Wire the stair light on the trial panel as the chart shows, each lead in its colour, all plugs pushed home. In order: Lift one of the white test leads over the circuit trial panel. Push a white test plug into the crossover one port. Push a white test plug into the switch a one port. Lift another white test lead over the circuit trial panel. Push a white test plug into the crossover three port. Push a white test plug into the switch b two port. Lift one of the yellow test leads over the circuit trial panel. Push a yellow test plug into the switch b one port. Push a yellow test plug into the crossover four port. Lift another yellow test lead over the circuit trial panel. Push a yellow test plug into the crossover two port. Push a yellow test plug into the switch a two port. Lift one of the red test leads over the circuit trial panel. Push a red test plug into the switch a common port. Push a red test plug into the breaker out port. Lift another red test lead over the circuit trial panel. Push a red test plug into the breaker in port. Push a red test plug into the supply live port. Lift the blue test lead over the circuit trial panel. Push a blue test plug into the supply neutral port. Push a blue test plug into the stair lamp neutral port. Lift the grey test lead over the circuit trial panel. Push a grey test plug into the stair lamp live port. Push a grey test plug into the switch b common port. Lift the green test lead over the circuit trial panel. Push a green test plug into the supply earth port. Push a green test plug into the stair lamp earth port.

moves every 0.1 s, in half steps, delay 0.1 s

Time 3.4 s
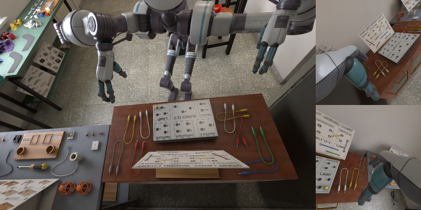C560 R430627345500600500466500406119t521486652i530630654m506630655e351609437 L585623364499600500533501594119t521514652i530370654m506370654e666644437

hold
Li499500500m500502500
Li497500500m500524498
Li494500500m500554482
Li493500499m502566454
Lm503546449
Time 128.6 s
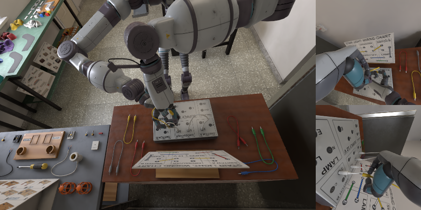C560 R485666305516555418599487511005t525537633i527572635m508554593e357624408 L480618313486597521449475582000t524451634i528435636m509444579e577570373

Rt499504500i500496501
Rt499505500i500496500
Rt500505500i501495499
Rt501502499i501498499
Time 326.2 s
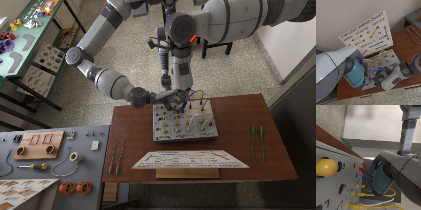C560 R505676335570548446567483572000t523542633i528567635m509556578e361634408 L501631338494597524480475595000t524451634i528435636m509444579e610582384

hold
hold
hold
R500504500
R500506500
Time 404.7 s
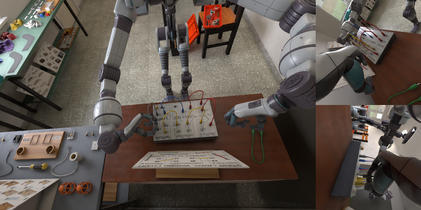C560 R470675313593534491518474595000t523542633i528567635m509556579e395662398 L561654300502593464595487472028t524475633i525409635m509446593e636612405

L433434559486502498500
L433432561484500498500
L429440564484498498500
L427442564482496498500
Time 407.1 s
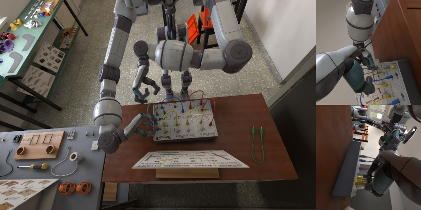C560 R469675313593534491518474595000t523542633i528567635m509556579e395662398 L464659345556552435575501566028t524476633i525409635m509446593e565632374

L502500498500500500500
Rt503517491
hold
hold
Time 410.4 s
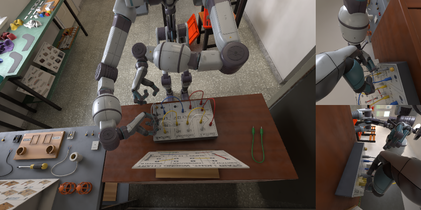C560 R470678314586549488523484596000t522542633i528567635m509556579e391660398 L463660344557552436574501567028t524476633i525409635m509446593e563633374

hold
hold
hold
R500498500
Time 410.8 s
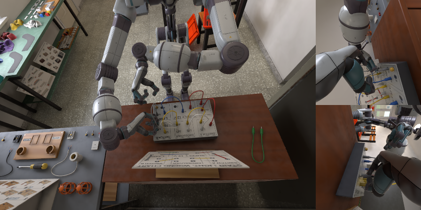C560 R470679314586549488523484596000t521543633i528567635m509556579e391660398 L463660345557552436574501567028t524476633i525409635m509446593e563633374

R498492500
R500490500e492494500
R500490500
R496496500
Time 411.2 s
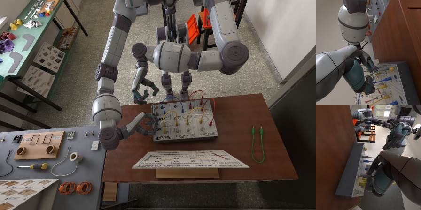C560 R470678314586549488523484596000t522543633i528567635m509556579e391659398 L463660344557552436574501567028t524476633i525409635m509446593e563634374

R494498498
R492502498
R494504498
R494506498
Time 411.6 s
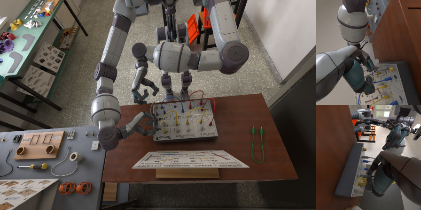C560 R469677314586549488523484596000t522543633i528567635m509556579e390659398 L463660344557552436574501567028t524476633i525409635m509446593e563634374

R498508498
R500510500
R502510500
hold
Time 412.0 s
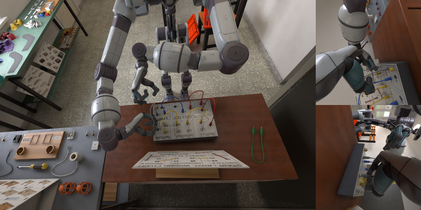C560 R469679313586549488523484596000t521543633i528567635m509556579e391659398 L463660344557552436574501567028t524476633i525409635m509446593e563634374

hold
hold
R500498500 L500466498
R500492500 L502444498
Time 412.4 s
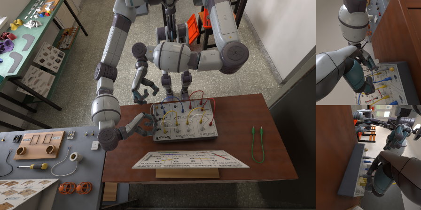C560 R469679313586549488523484596000t521543633i528567635m509556579e391659398 L463660345557552436574501567028t524476633i525409635m509446593e563634374

R500488500 L502482498e502488498
R500488500502500498500 L504546500502500500500e506518506
R502492498508500498500 L502552500e506522508
R504496496512500498500 L500524500
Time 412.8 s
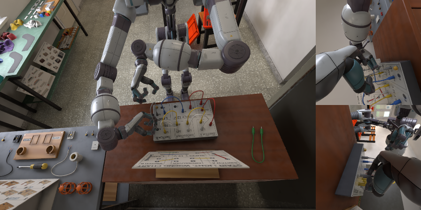C560 R468677313586549488523483596000t522543633i528567635m509556579e390659398 L464657344557552436574501567028t524476633i525409635m509446593e564632374

R504492496508500498500 L500500498500500500500
R502500500
L500500502
hold
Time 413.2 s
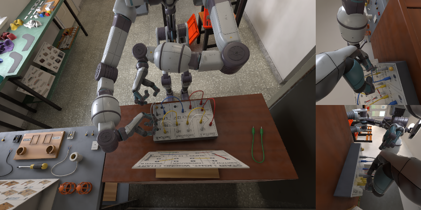C560 R469676313587549491523478595000t522543633i528567635m509556579e392658397 L464661344557552436574500567028t524476633i525409635m509446593e564634374

hold
hold
R500504498
R502506498
R502510498
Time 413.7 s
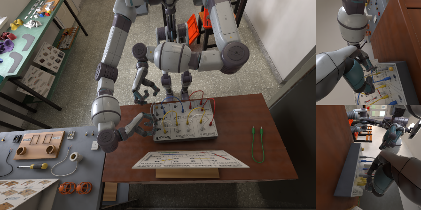C560 R469676313587549491523478595000t522543633i528567635m509556579e392658397 L464661344557552436574500567028t524476633i525409635m509446593e564634374

R500514500
R500514500
R500512500
hold
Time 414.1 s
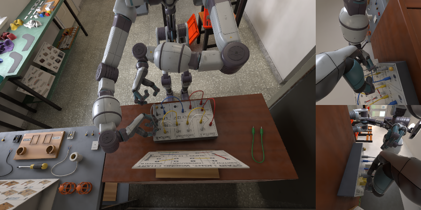C560 R469679313587549491523478595000t522543633i528567635m509556579e393659397 L464661344557552436574500567028t524476633i525409635m509446593e564634374

hold
hold
R500504500
R500506500
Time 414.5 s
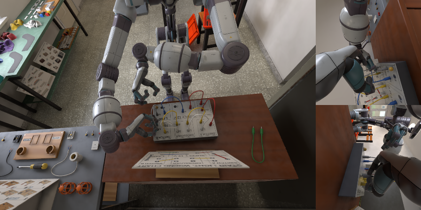C560 R469679313587549491523478595000t522543633i528567635m509556579e393659397 L464661344557552436574500567028t524476633i525409635m509446593e564634374

R500508500
R500508498
hold
R502506498
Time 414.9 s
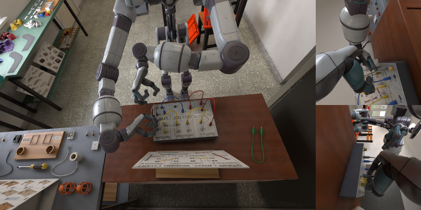C560 R469680313587549491523478595000t521543633i528567635m509556579e393659397 L464660345557552436574501567028t524476633i525409635m509446593e564634374

hold
hold
R500502500
hold
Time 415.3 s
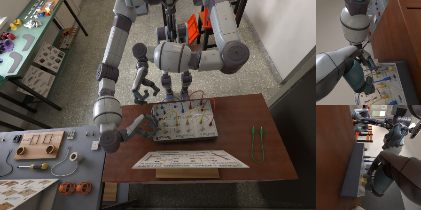C560 R469680313587549491523478595000t522543633i528567635m509556579e393659397 L464661344557552436574500567028t524476633i525409635m509446593e564634374

R500506500500500498500
R498508500502500496500
R498514500504504496500
R500518498504512498500
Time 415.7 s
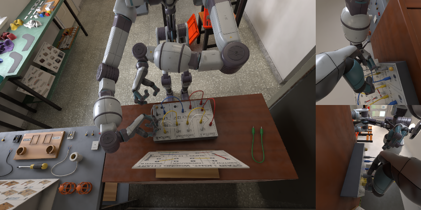C560 R469680313587548491523477595000t521543633i528567635m509556579e394660397 L464660345557552436574501567028t524476633i525409635m509446593e564634374

R502520500504522498500e473522533
R502520500504526498500e467526541
R500520498504510498500
R500516496502490498500
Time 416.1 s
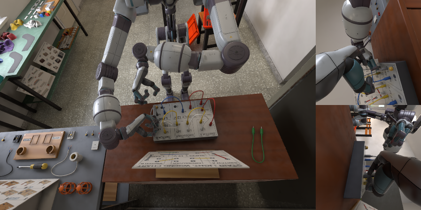C560 R469682313586548481534475590000t520543633i528567635m509556579e389663402 L464660345557552436574501567028t524476633i525409635m509446593e564634374

R500516496502478498500
R500518496502478500500
R500518496502486500500
R500516498
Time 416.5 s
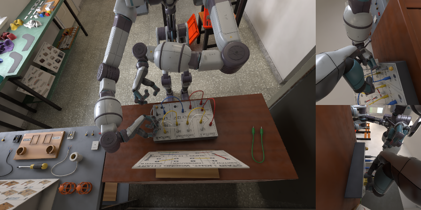C560 R469683313588547491524473593000t520544632i528568635m509556579e394661397 L464660345557552436574501567028t524476633i525409635m509446593e564634374

Rt506514493i503483491
hold
Rt505511495i502487493 L502498494500500498500t500498500i500502500
R500508500t502504499i500496498 L512484490502504490500t500495500i501505500
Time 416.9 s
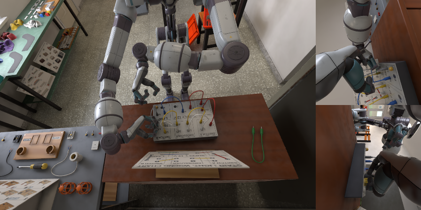C560 R469683313588547493522473594000t519544632i528568635m509556579e395660396 L464660345557552436574501567028t524476633i525409635m509446593e564634374

R498500498t500499500i499500500 L526468487502506482500t500491500i501508500
R498498498i500501500 L540448483505508474500t500489500i501510500
R496496500t500499500 L550438481505510466500t500491500i500505500e532428485
R482488502i500500499 L557430477505510462500i500505500e538418487
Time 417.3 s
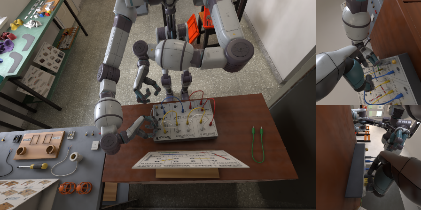C560 R469683313588548493522473594000t518543632i527570636m509556579e395660396 L469654343560546435576491564015t524467633i526417635m509446593e567628373

R460480503t501497500i500502499 L561432477507510464500t500504499i500503499m500500499e542420493
R440466505t502493500i499508499m500499504 L569434470511510466500t500506500i500501500m499500500
R428460506t504490501i499512500m500498508e458476511 L579442464513512468500t500502500i500501500
R424452506t504489501i499512500m500498509e456472511 L589450456517512474500t500497500m500500501
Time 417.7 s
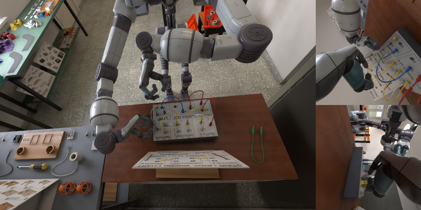C560 R461679313588547493522473594004t519540632i527573635m509556580e391658397 L482639338565533431576468556012t524466633i526421635m509446592e577611371

R424454506t503489501i499511500m500500508e460472509 L595460450518510482500t500495500
R440468507t501490503i498510500m500500506 L597472444520508488500t501496499i501504499m500500499
R456478503t501494501 L599480440522508492500t501492497i502509497m500500496
R478490502t500498499m500500502 L599486440524508495500t500499500i500499500m500500501
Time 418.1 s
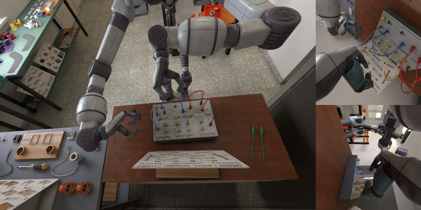C560 R446669315588547492522473594025t523526634i525588635m509554590e382653400 L501631328564532430574450545008t524463633i526423635m509446593e596601377

Rt501501498 L599492438524506499500m500500502
R502500500 L597498438524506501500e577488544
L597504438524506505500i499498501e571492544
L597510440526506507500e565500543
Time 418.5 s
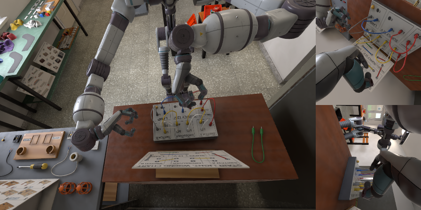C560 R444668315588547493522473594028t524525633i524592635m509554592e381652400 L521629316561542433575442532006t524461633i527422635m508446593e614599386

R500502500 L597520440526508511500e557508541
L595528440526508513500
L595542442528508517500
L591548446528510519500
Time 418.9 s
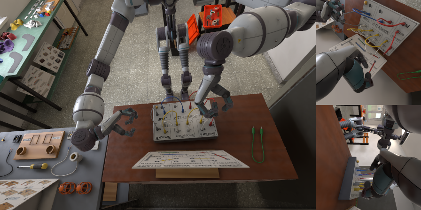C560 R443668315588547493522473594028t524525633i524592635m509554592e381653400 L541633304554558439580443517007t524461633i526422635m508446593e626600394

L587558450528510523500
L579568456527510525500
L573572458525508527500
L565578461525508529500e502536508
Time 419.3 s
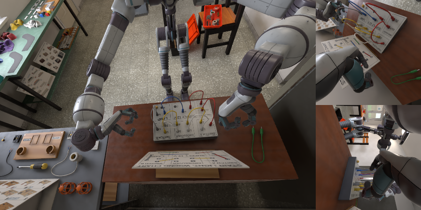C560 R444668315588547493522473594028t524525633i524592635m509554592e381653400 L558645294539577450589454500007t524461633i526422635m508446593e632606400

L561580465525508529500
L559582467523508529500
L557586469523508529500
L559588467523508529500
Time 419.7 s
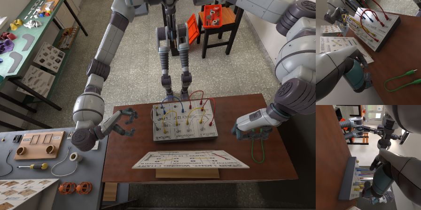C560 R444668315588547493522473594028t524525633i524592635m509554592e381652400 L570662287519591463596475488007t524461633i526422635m508446593e630615400

L555590469521506526500
L543600475518504520500e443538467
L528602485512504512500e445534471
L514586492506502504500e458530481
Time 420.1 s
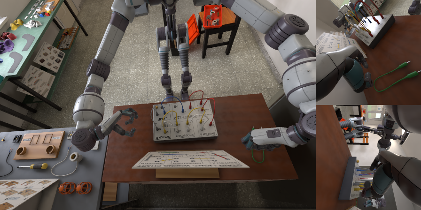C560 R444668315588547493522473594028t524525633i524592635m509554592e381653400 L580681281498597477598498481007t524461633i526422635m508446593e620624394

L504558498500500500500e478522494
L500532502e494512500
L500508500e500502500
hold
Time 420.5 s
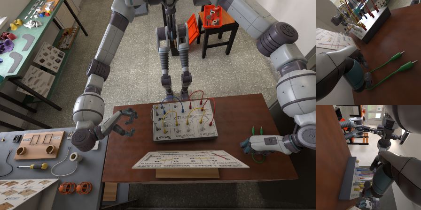C560 R443668315588547493522473594028t524525633i524592635m509554592e381652400 L582695280495598479598501480007t524461633i526422635m508446593e614629391

L500500500
hold
L500504500500504500500
L500506498500508500500
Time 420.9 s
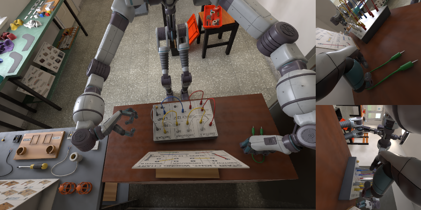C560 R443668315588547493522473594028t524525633i524592635m509554592e382652400 L582695280495598479598500480007t524461633i526422635m508446593e614629391

L500508498500508500500
L500510498
L500512500
L500512500
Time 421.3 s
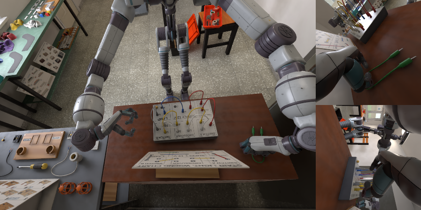C560 R443668315588547493522473594028t524525633i524592635m509554592e382652400 L582696280494598479597500475007t524461633i526422635m508446593e611629389

L500512500
L500500500
hold
hold
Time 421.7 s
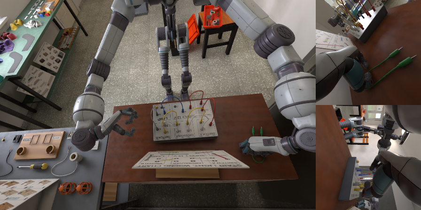C560 R443668315588547493522473594028t524525633i524592635m509554592e381652400 L582697280494598479597500475007t524461633i526422635m508446593e611630389

hold
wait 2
Lt500498500i500501500
Lt500494500i501505500
Lt500495500
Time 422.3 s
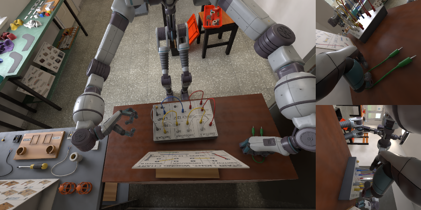C560 R444668315588547493522473594028t524525633i524592635m509554592e382652400 L582697280495598479597500475007t524461633i526422635m508446593e611630389

Li501505500
Lt500498500i500505500
Lt500498500i500505500
Lt499497500i500505500
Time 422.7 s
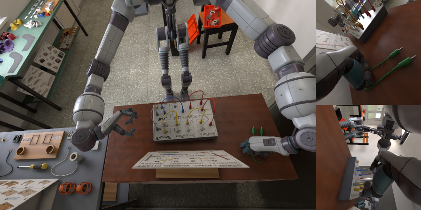C560 R444668315588547493522473594028t524525633i524592635m509554592e382652400 L582697280495598479597500475000t524456633i527428635m508446593e611630389

Lt500496500i501505500
Lt500496500
Lt500496500
L500502500t500500499
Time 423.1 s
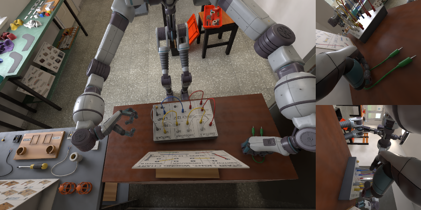C560 R443668315588547493522473594028t524525633i524592635m509554592e382652400 L582697280495598479597500475000t524452633i528434635m508446593e611630389

Lt500498499i500503499m500500497
Lt501494497i501507497m500501496
Lt502488493i502512493m500500496
L502502500t503484491i503515491m500500496
Lt502483491m500500496
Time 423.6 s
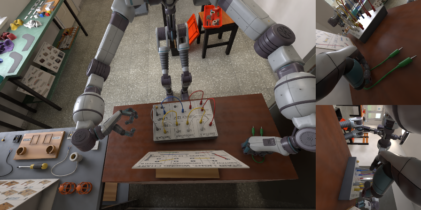C560 R443668315588547493522473594028t524525633i524592635m509554592e381652400 L582697280495598479597500475000t524451633i529436635m508446589e611630389

Lm500500496
R502498502 L500498500i503515490m500500496
R502494508500502500500 L500490500t503483490m500500496
R504490516 L500478500t503484491i503515491m500500496
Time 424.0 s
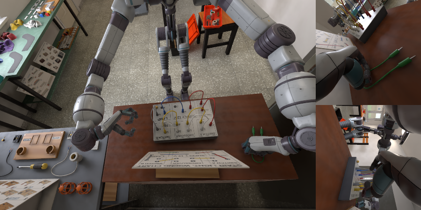C560 R444668315588547493522473594028t524525633i524592635m509554592e381652400 L582697280495598479597500475000t524451634i528436635m509446584e611630390

R503486524498504502500 L500464500t502488493i502511493m500500496
R505484528498504502500 L502450502t501492496i501508496m500499497
R505484528498504502500 L504440504i500508495
R507486528498504500500 L504430504t500491495m500499499
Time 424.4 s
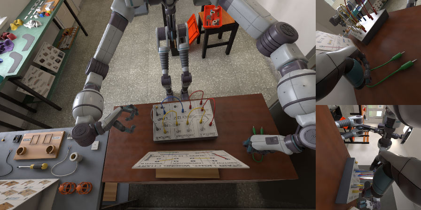C560 R444665319587548490525474593028t524525633i524592635m509554592e377654405 L582691280495598479597500475000t525451634i530436636m509445579e613627390

R505484528498504500500 L504422504e524464507
R505484528 L504408506e526458507
R505482528498504500500 L506396508t502490495i502509495e524454507
R507484528 L504390512t502491495i502508495e522456506
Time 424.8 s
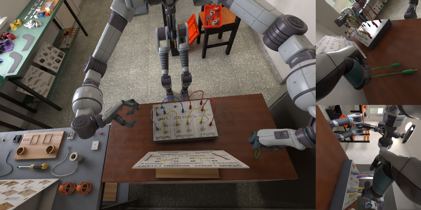C560 R446662325586549487528476593028t524525633i524592635m509554592e372656410 L583674281495598479597500475000t524451634i528436636m509445578e619620392

R507484528498504500500 L502390514502498500500t502490494i502509494e520456504
R505484526500504502500 L494392516504498502500t501490495e516456502
R505484526500504502500 L490392516506496502500t501489494i501510494
R507484528498504500500e475494525 L484394518506496502500t501490495i501509495
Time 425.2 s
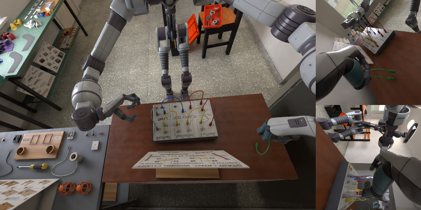C560 R447659330585550484531477592028t524525633i524592635m509554592e367656416 L583651285495598480597500476000t524451634i528436636m509444578e623611393

R507486528498504500500 L476396519506496502500t502489494i502510494
R507486528498504500500 L470396521508496502500
R507486528498504500500 L463402523510494502500t502491495i502508495
R509486528498504502500 L455402523512494502500t502490494i502510494e492456494
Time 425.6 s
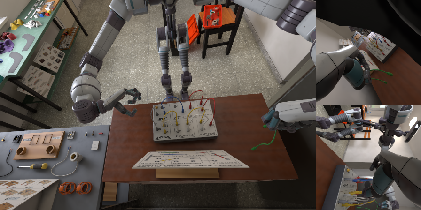C560 R449656336584550480534479591028t524525633i524592635m509554592e362655421 L579630289494598484598502479000t524451634i528436636m509445578e624603393

R509486528498506502500 L449404525512492502500i502509495e492454494
R509486528498506502500 L445406527512490502500t501491495
R509488530498506502500 L441410531514488502500i501508495
R509490528498506502500 L437414531514486500500i500509494
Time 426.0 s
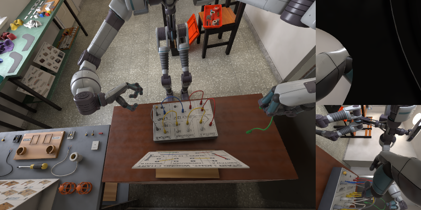C560 R451653342582552476538481590028t524525633i524592635m509554592e358655426 L569610295494599491599505485000t525451634i529436636m509445578e623594392

R511490528496506502500 L435418533514484500500t501489493i501510493e490462496
R513490530496506502500 L435422537514482498500t502487493i502512493
R513490530496508502500e477490528 L435428541516478498500t503485492i503513492
R515492530498508502500e477488529 L433436545516476496500t502484490i502515490
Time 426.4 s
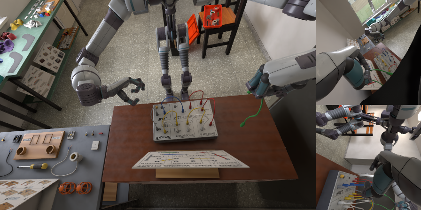C560 R453651347580553471543484589028t524525633i524592635m509554592e354654432 L556592302495600500600505497000t524451634i529436636m509445578e620587390

R515494528498508502500 L433444547516474496500t502482489i502516488
R515494526496508502500 L433450547516472494500i503516489
R515498526496510502500 L437462549516470492500
R517498524496510502500 L437470549514468492500e504470508
